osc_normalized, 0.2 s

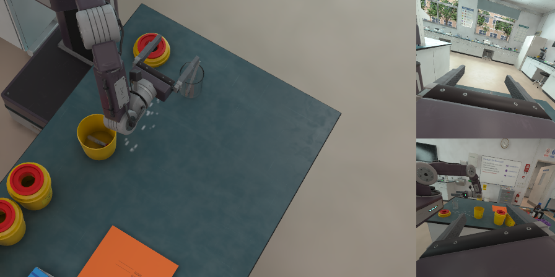R 405 -62 326, 0 100 -10, 93 4 36, 110. L 81 520 202, -100 2 -9, 2 100 0, 110. Camera 863 962 1710, -37 -14 -92, -51 86 7

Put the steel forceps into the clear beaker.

done
